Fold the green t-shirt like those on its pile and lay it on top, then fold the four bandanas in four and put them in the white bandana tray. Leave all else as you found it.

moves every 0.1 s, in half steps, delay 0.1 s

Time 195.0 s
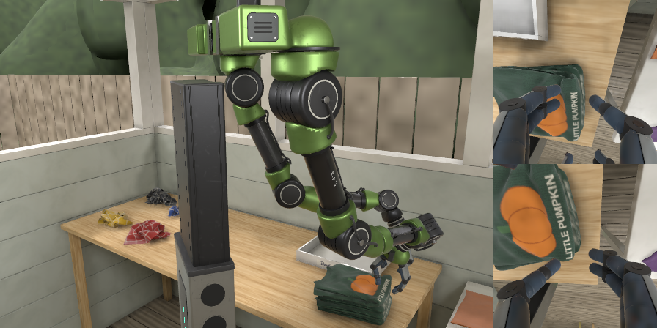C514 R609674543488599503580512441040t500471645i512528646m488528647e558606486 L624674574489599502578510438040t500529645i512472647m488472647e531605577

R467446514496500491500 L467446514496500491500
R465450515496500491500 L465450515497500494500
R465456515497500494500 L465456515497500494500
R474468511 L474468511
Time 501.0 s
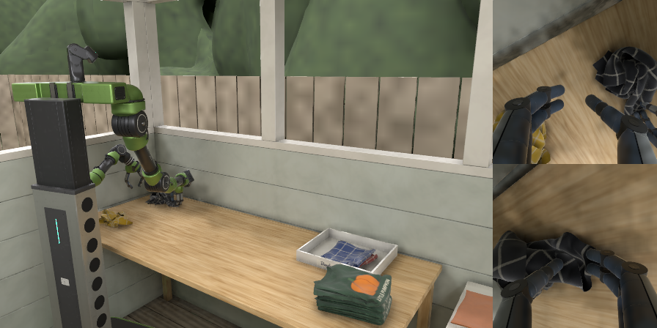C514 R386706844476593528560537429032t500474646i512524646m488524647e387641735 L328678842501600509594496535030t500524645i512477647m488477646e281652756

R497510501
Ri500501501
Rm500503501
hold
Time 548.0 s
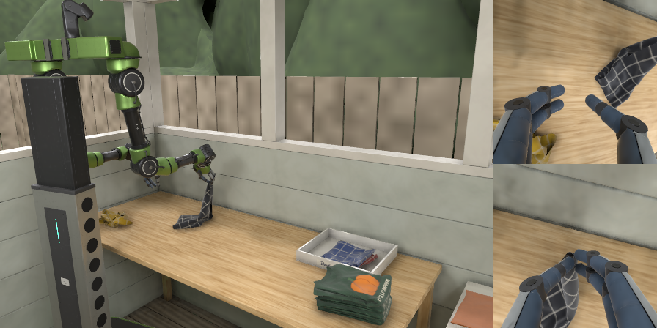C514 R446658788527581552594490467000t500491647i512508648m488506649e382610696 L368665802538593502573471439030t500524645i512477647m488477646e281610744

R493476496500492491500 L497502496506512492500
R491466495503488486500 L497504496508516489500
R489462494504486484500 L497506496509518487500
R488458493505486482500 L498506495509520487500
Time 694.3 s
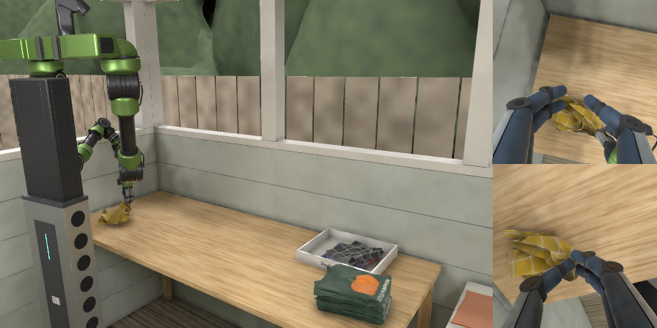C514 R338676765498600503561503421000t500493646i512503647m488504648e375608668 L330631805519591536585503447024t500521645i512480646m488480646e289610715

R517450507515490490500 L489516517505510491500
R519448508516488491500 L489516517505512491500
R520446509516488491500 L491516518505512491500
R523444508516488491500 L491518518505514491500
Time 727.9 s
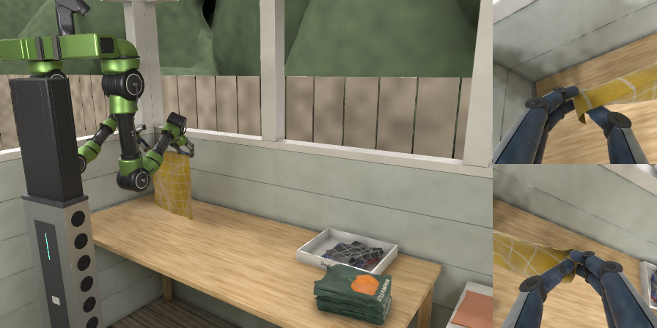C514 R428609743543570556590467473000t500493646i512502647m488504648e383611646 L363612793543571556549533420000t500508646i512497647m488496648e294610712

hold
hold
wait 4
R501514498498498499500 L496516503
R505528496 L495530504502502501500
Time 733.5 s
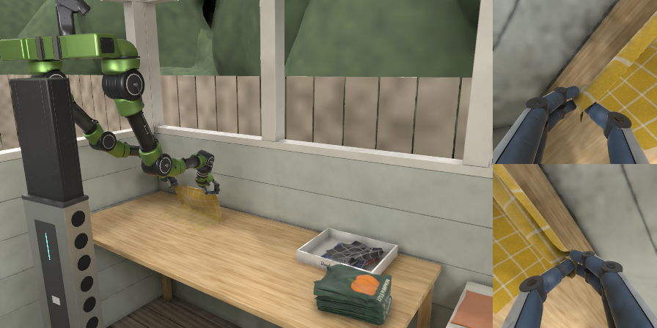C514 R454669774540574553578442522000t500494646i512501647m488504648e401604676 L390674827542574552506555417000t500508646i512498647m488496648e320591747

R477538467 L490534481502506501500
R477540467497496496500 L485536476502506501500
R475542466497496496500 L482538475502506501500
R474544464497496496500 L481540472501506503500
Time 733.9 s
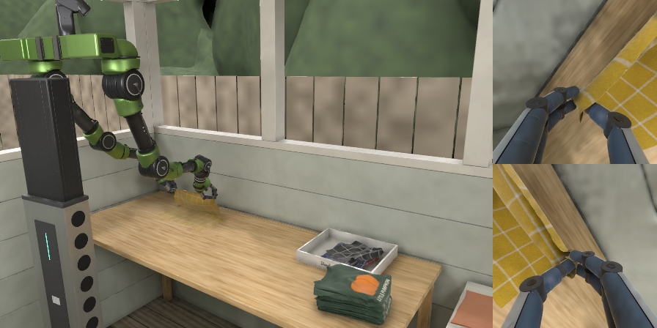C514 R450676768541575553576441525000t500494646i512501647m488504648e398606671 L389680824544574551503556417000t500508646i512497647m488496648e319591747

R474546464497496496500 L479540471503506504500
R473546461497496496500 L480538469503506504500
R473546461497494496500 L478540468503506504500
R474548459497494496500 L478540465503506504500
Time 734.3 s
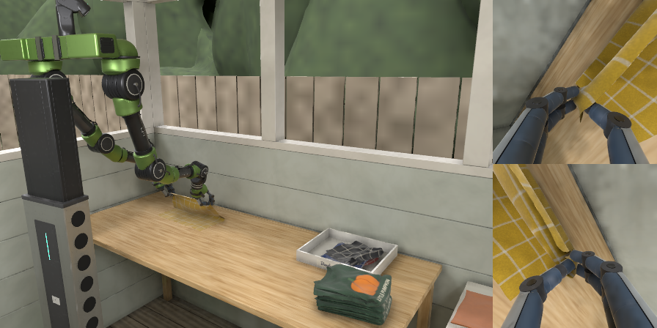C514 R447682764541575553575440527000t500494646i512501647m488504648e396608668 L386686820544574551499557418000t500508646i512497647m488496648e318593745

R474548459497494496500 L478538468504506502500
R475548462497496496500 L478538468504506502500
R475544462497496496500 L477536470504506502500
R476542465 L479534471503506504500
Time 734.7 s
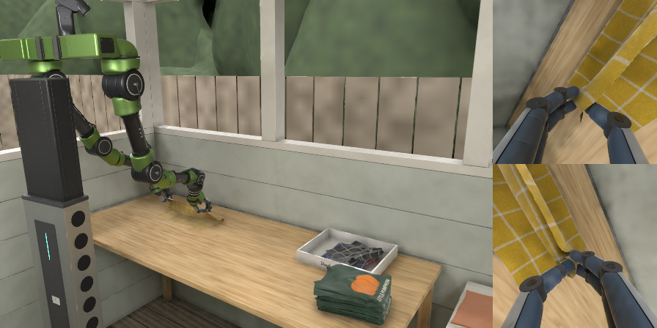C514 R443690757540574553573439530000t500494646i512501647m488504648e392609662 L383692814544574550495558419000t500508646i512497647m488496648e316596741

R478542465497496496500 L481534472503506504500
R478540468 L482532475
R479538471 L483530477503504504500
R481536472499496497500 L483528477503504504500
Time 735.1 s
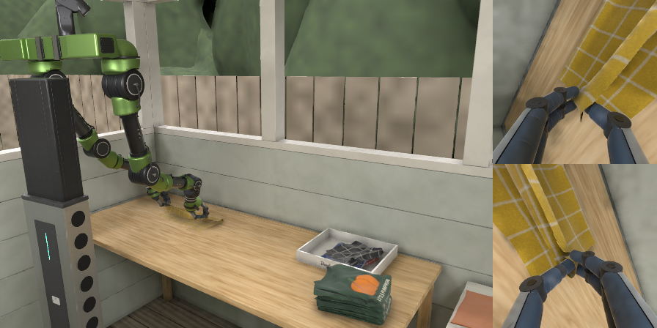C514 R440695752541574553572438532000t500494646i512501647m488504648e391610660 L381696811545574550492559419000t500508646i512498647m488496648e315598739

R482532475 L484528478
R484530475 L486526479502504501500
R483528477496498498500 L487524482502504501500
R484526478 L488522485502504501500
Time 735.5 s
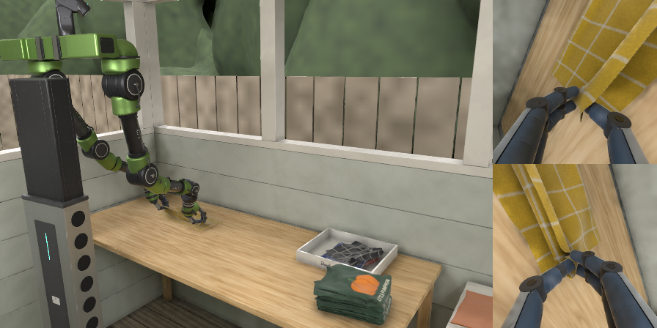C514 R437701748540574553571438533000t500494646i512501647m488504648e389610657 L378701807545574550490560420000t500508646i512498647m488496648e314599737

R490520485 L490516488
hold
hold
hold
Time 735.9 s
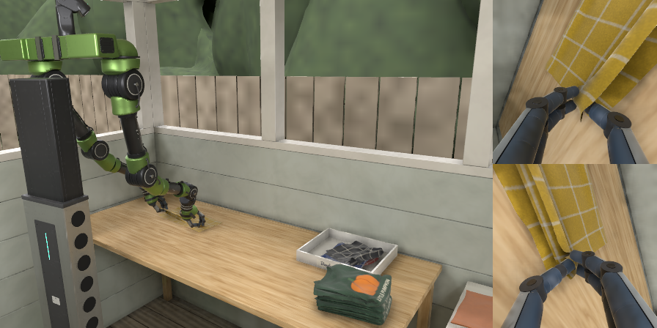C514 R436703746540575553570438534000t500494646i512501647m488504648e389610656 L377703806545574550489560421000t500508646i512498647m488496648e313599736

hold
hold
R503488504 L502492505
R506474510 L506482510500498500500
R512464515502502501500 L511472517
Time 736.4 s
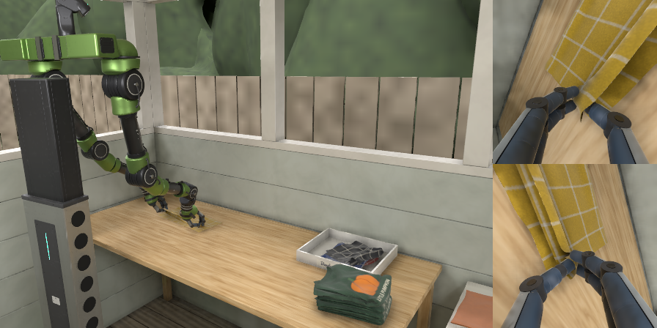C514 R436703747540575553570438534000t500494646i512501647m488504648e389610656 L377702806545574550488560421000t500508646i512498647m488496648e313599736

R515458519 L515466519498496499500
R517454520502504501500 L517462523
R517450523502504501500 L518460525497496496500
R520448526502504501500 L520458526
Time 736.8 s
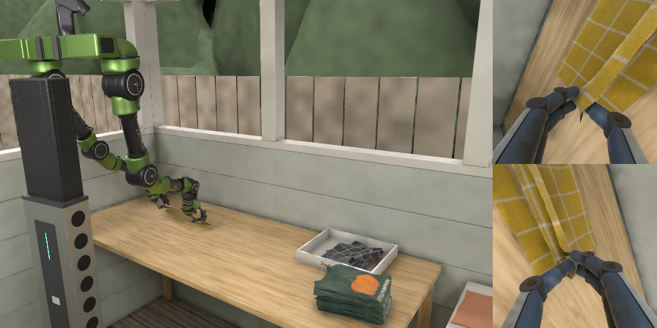C514 R438696749541574553571438533000t500494646i512501647m488504648e389610656 L380697809544574550490560420000t500508646i512498647m488496648e313599736

R523446530503504504500 L521454529497496496500
R525442534 L524450531497496496500
R527442535503504504500 L528448533497496496500
R530440537 L530448534497496496500
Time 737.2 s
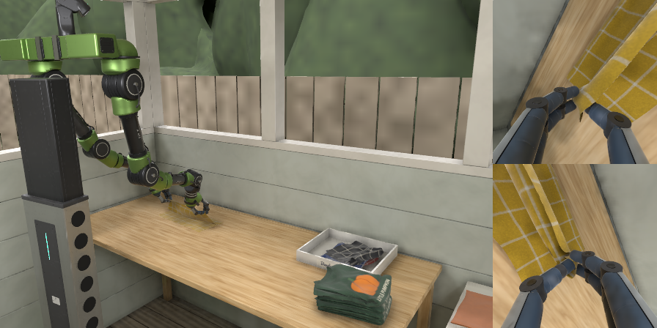C514 R442686755540575553573439531000t500494646i512501647m488504648e391610659 L384689814545574550493559419000t500508646i512497647m488496648e315598738

R534440538504504502500 L531448535497496496500
R536440539503504504500 L533446536497496496500
R538444540503504504500 L533448536
R538448538501504503500 L533454536498496499500
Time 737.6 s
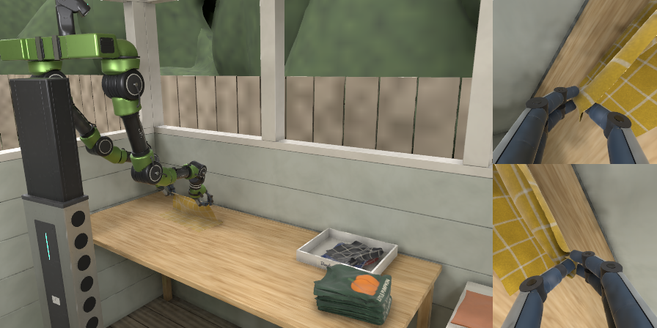C514 R447678760540574553574439528000t500494646i512501647m488504648e393609663 L388682819545574550495558418000t500508646i512497647m488496648e317595741

R538454538502504501500 L533460536498496499500
R537460538502504501500 L531464535497496496500
R537464538502504501500 L530470534497496496500
R533468536501504503500 L529474531497496496500
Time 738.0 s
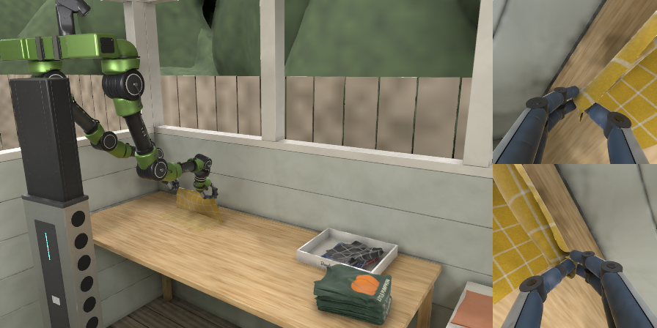C514 R453671766541574553576440526000t500494646i512501647m488504648e397607668 L394675824545574550498557418000t500508646i512497647m488496648e322590747

R532474533501504503500 L529478531
R531478532 L527482530499496497500
R527480530504504502500 L524484527
R518486521502502501500 L516488517498498499500e542416554
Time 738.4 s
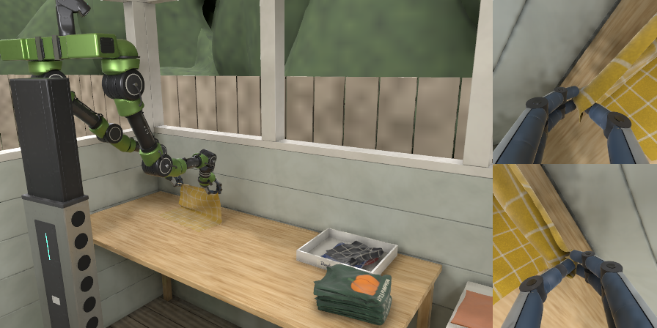C514 R458667772540575553577441525000t500494646i512502647m488504648e402604674 L399672829545574550500556417000t500508646i512497647m488496648e327582754

hold
hold
hold
hold
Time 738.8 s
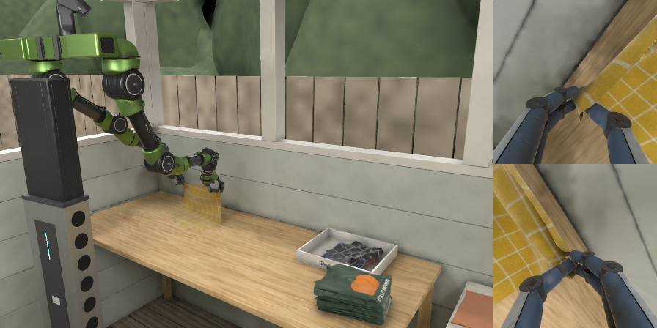C514 R460666774540575553577441524000t500494646i512502647m488504648e404603677 L400671831544574550501556417000t500508646i512497647m488496648e332572760

hold
hold
hold
hold
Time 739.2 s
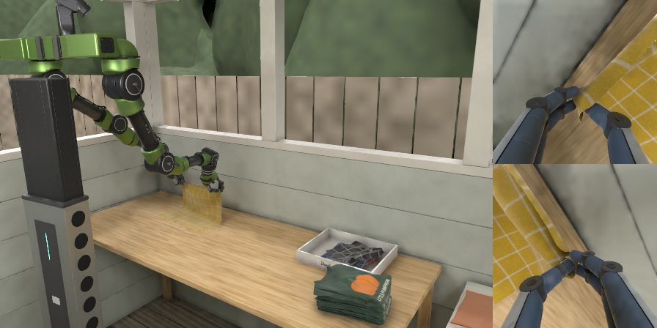C514 R460666774541575553577441524000t500494646i512502647m488504648e404603677 L400671831544574550501556417000t500508646i512497647m488496648e332572760

R496498498
hold
hold
hold
hold
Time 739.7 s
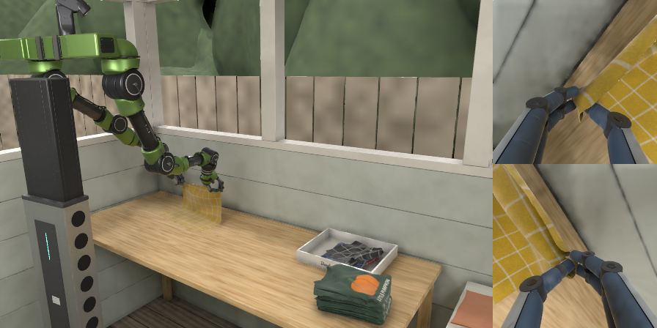C514 R460665774541575553577441524000t500494646i512502647m488504648e404603677 L400671831544574550501555417000t500508646i512497647m488496648e332572760

hold
R498508492 L501506498504500497500e496516491
R499518484499502497500 L505510496506500497500e491530479
R501526478497502496500 L506514489508500493500e486542470
R500530475496502495500 L506514489511500492500e486544467
R497532476496502495500 L505518487511498492500e485540469
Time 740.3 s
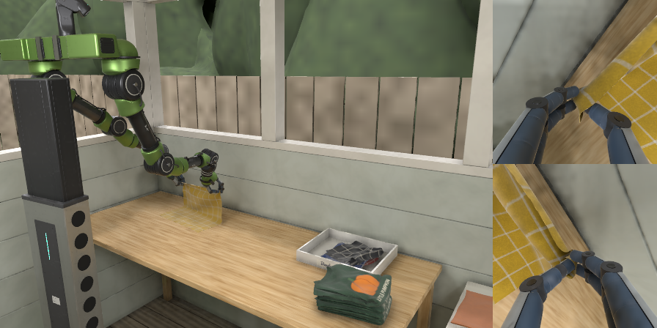C514 R460667772541574553577441523000t500494646i512502647m488504648e403604676 L401672831545573552501557418000t500508646i512497647m488496648e331575758

R493534476496502495500 L504520488513498493500e486536470
R490534476 L502522488514498491500e487534473
R485536476497500496500 L499526486514500491500e486530475
R481538476 L496528486514500491500e488524480
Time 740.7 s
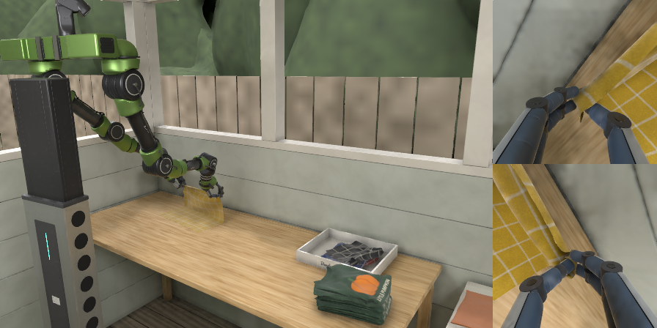C514 R460672769543575551576440524000t500494646i512502647m488504648e402604674 L402675829548568556504562422000t500508646i512498647m488496648e329581754

R476542473497498496500 L491532486511500492500
R471542473 L485536485510500494500
R469544472499498497500 L481542481508502498500
R467544469499496497500 L474548477507502499500
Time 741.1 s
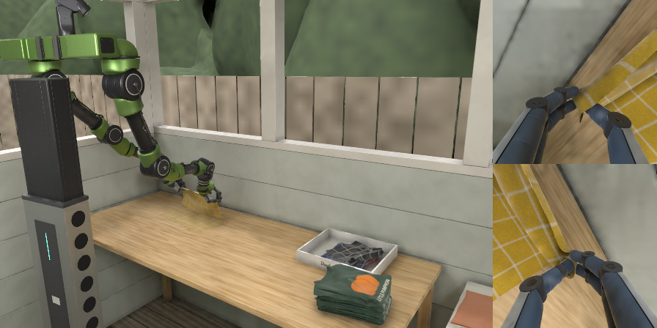C514 R456679765544574550575439525000t500494646i512502647m488504648e399606671 L401680826551561561507567426000t500508646i512498647m488496648e328584751

R467544469 L471550473
R465544468496496498500 L466550471504502500500
R463544467 L467548469504502500500
R462544464496498498500 L463546467503504504500
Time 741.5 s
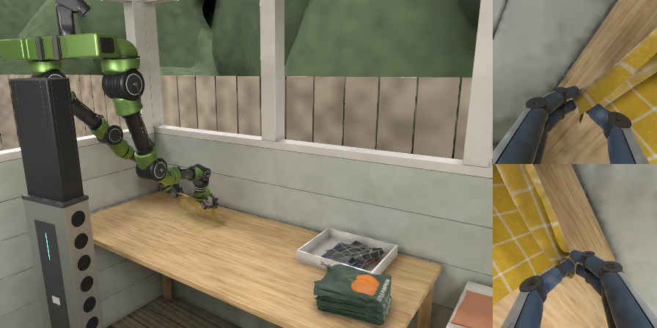C514 R452685761544574550574438527000t500494646i512501647m488504648e397607667 L398686823551560562507569428000t500508646i512498647m488496648e328584751

R461542463499498497500 L465542468
R462538464499498497500 L463540467500502504500
R462538464499496497500 L463536467500502504500
R466534466 L463532467499502506500
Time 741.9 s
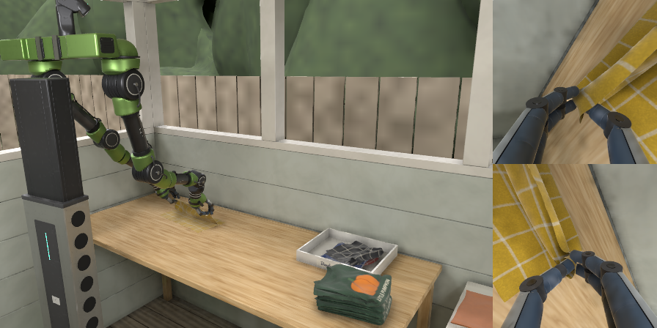C514 R446692755544574550573438528000t500494646i512501647m488504648e393609662 L392694818551560562504570429000t500508646i512498647m488496648e323591745

R466532466 L465530468497502505500
R467528469498498499500 L467528469496502507500
R467528469496498498500 L469524470496502507500
R468524471 L469522472495502509500
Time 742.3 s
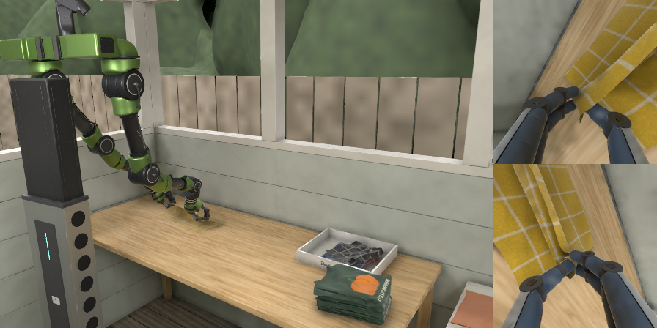C514 R441697750544574550572437530000t500494646i512501647m488504648e390610659 L388698813550562560501569428000t500508646i512498647m488496648e319595741

R470524471499498497500 L471520473494502506500
R472520472499498497500 L471518473494502508500
R473520474 L472516476494502506500
R475518475498498499500 L474514477494502506500
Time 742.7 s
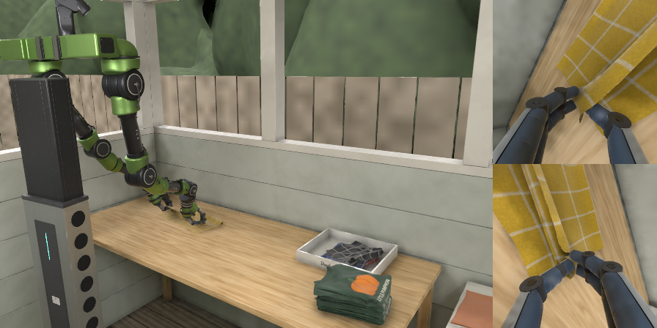C514 R437700746544574550571437531000t500494646i512501647m488504648e388611655 L383701809548566558498567426000t500508646i512498647m488496648e316598737

R475516478498498499500 L476512481496502507500
R482512483 L482510483
hold
hold
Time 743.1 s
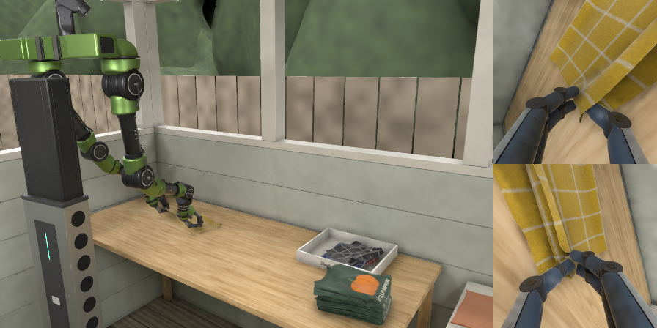C514 R433703742544575550570437532000t500494646i512501647m488504648e386611652 L379703805546569556494565424000t500508646i512498647m488496648e313601733

hold
hold
R501496498501490498500
R501492498500482496500
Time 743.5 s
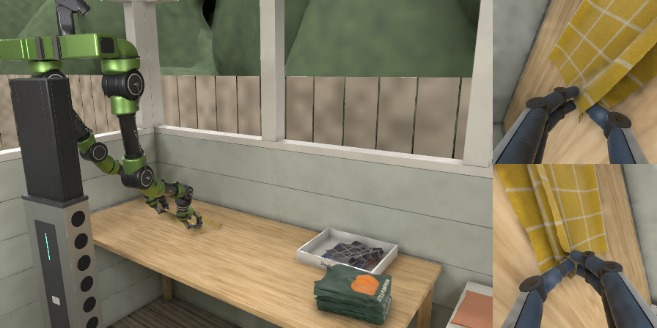C514 R433703742544575550570437532000t500494646i512501647m488504648e386611651 L379703805546569556494565424000t500508646i512498647m488496648e313601733

R502488496500474496500
R502486496501472494500
R500486496501470494500
R499484497501468494500
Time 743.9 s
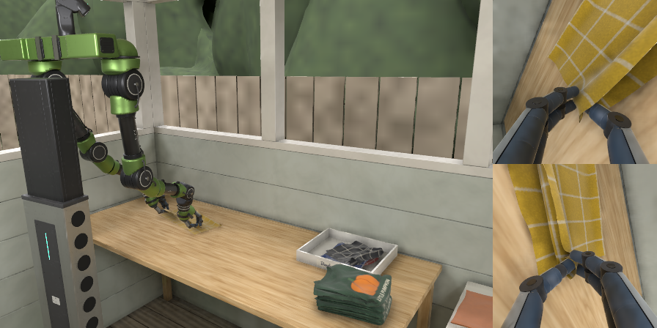C514 R433701742539573556564435541000t500494646i512501647m488504648e385611650 L379703805546569556494565424000t500508646i512498647m488496648e313601733

R501484498499464493500
R502482496500462491500
R504482497500458491500
R502482496500456491500
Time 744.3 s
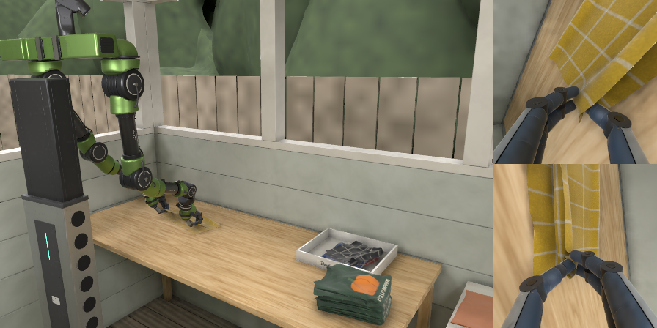C514 R433698742529571564551432553000t500494646i512501647m488504648e385611648 L379703805546569556494565424000t500508646i512498647m488496648e313601733

R502482496501454489500
R502480496503454490500
R502482496506452489500
R502482496507452490500
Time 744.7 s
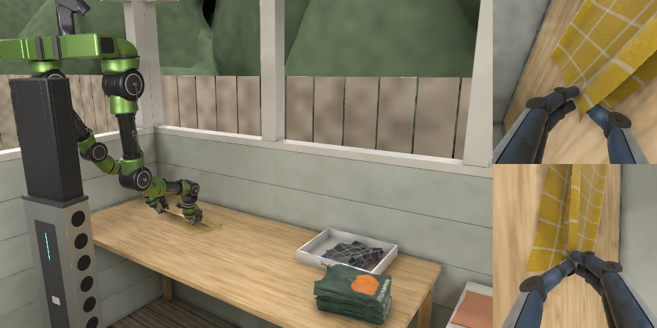C514 R433695741518570569535430562000t500494646i512501647m488504648e385611648 L379703805546569556494565424000t500508646i512498647m488496648e313601733

R502484496508452489500
R502484496508452489500
R502484496510452490500
R502486496509454491500
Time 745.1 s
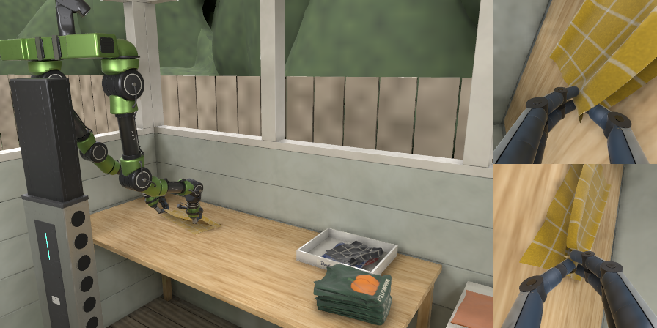C514 R433692741503566575515425565000t500494646i512501647m488504648e385611648 L379703805546569556494565424000t500508646i512498647m488496648e313601733

R502486496509456491500
R500488496507460490500
R499490497507462490500
R499492497506464492500
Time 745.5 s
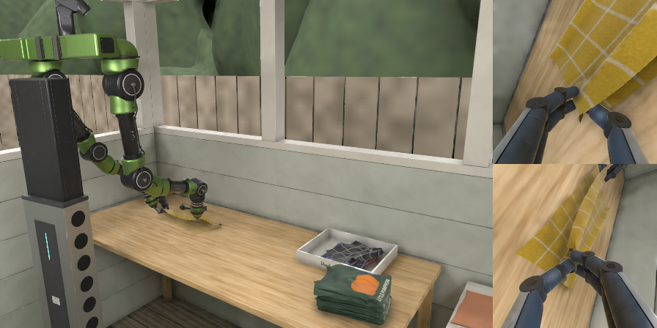C514 R433690741488562577496422562000t500494646i512501647m488504648e386611648 L379703805546569556494565424000t500508646i512498647m488496648e313601733

R499492497508466493500
R499492497508468493500
R499494497506470494500
R499494497506472494500
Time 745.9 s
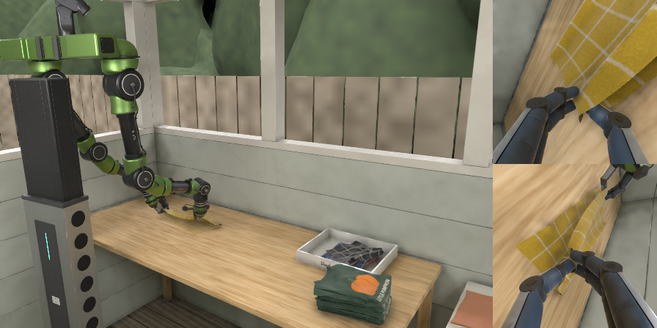C514 R433689740476560576482420557000t500494646i512501647m488504648e387611650 L379703805546569556494565424000t500508646i512498647m488496648e313601733

hold
hold
hold
hold
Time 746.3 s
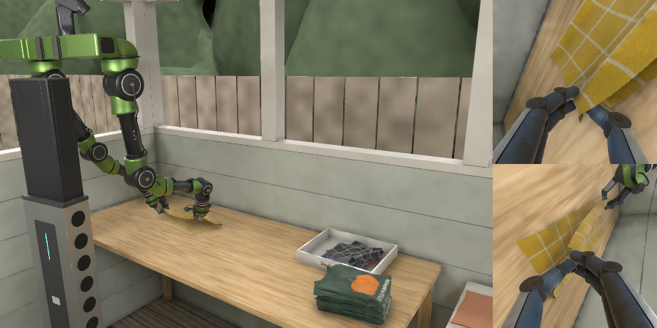C514 R433688740469559575475419553000t500494646i512501647m488504648e388611651 L379703805546569556494565424000t500508646i512498647m488496648e313601733

hold
R495506497
R494510494498500499500 L498500499
R490516493498502499500 L496498498
R489518492 L495496497
R487522491496504498500
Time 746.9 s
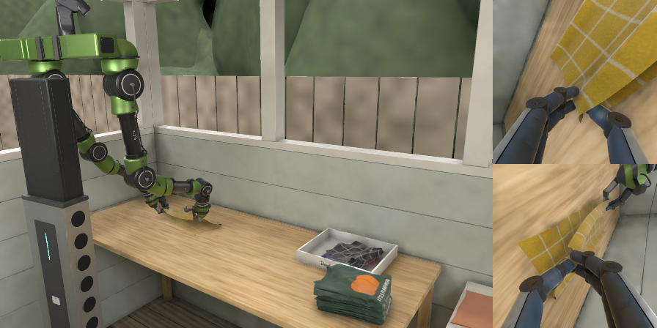C514 R432689739470559574475420554000t500494646i512501647m488504648e388611650 L379703805546569556494565424000t500508646i512498647m488496648e312601732

R486524488 L495496497
R486526488496504498500
R484528487496504498500 L495500497
R484528487496504498500 L495500497
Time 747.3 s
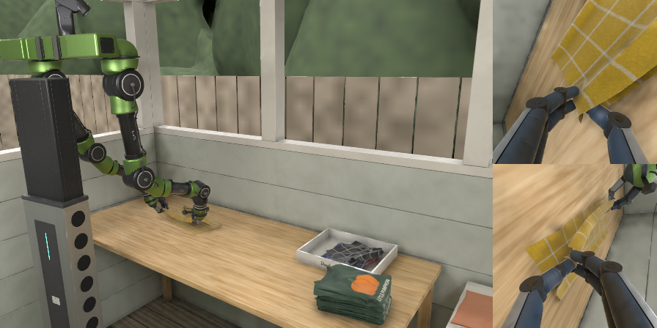C514 R431692738471561574475421555000t500494646i512501647m488504648e387611649 L379702804546569556494565424000t500508646i512498647m488496648e311602731

R484530487496504498500 L494502494
R486528488496504498500 L494502494
R488528489496504498500 L494504494
R490526490
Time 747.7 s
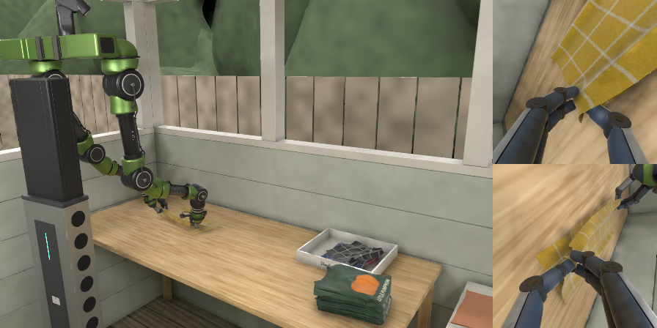C514 R428697736473562574476422557000t500494646i512501647m488504648e386611648 L378702804546569556494565424000t500508646i512498647m488496648e310603730

R490524490496502498500 L495504497
R491522491496502498500
R490520493 L495504497
R494514494498502499500
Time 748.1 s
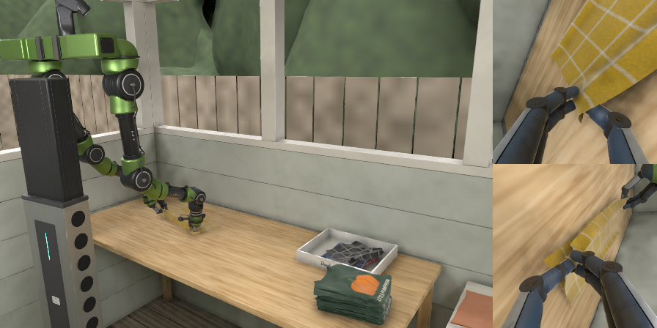C514 R427700735475564573476423559000t500494646i512501647m488504648e386611648 L377703803546569556494565424000t500508646i512498647m488496648e310603730

hold
hold
hold
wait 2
R504490502500502500500 L504494500499500497500
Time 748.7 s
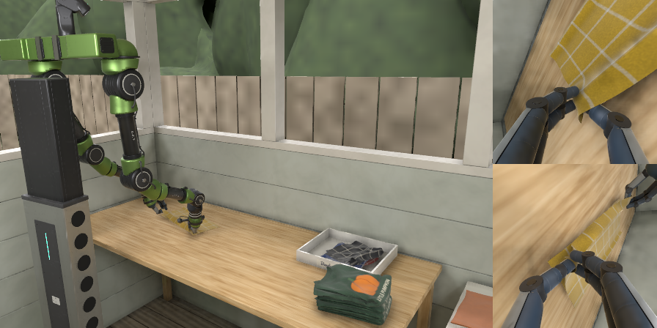C514 R427702734476564573476424560000t500494646i512501647m488504648e385611648 L377703803546569556494565424000t500508646i512498647m488496648e310603730

R512478504500504500500 L512484502
R517468507 L519474503500500496500
R520464509500506500500 L521470502501500494500
R524460510500506500500 L525468504
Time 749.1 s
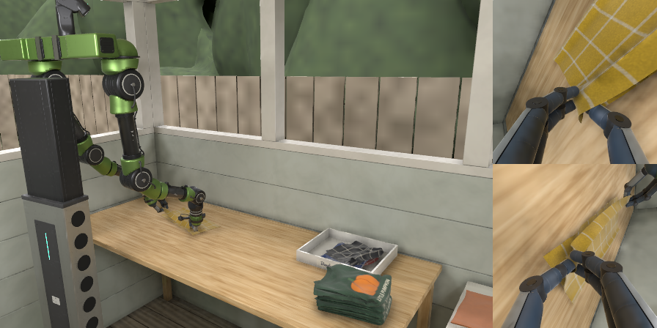C514 R428699734477564573477423560000t500494646i512501647m488504648e385611648 L379700803547569556495565424000t500508646i512498647m488496648e309603729

R527456514500506500500 L527466505501500494500
R530454516500506500500 L529462509502500492500
R533452520500508500500 L529460513502500492500
R533450522500508500500 L532458517504500493500
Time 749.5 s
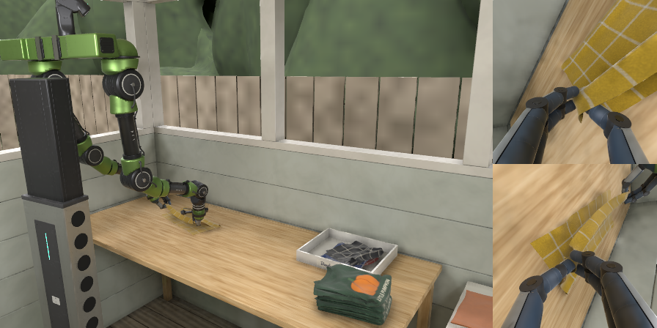C514 R433691737480564574480424561000t500494646i512501647m488504648e386611648 L384694804549566556498566425000t500508646i512498647m488496648e309604728

R536446526500510500500 L532456521504500493500
R539444530500510500500 L534452525504498493500
R539444532500510500500 L533452527504498493500
R540444535500510500500 L534454529504498493500
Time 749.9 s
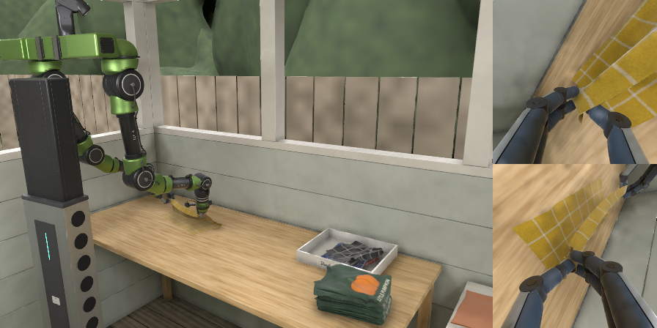C514 R439683741484564575483424562000t500494646i512501647m488504648e388611651 L389687808551563558500567426000t500508646i512498647m488496648e311603729

R542448536500510500500 L536458530504498493500
R542456536500510500500 L535464532
R542464536500510500500 L536470530503498495500
R540474535500510500500 L534476529501498494500
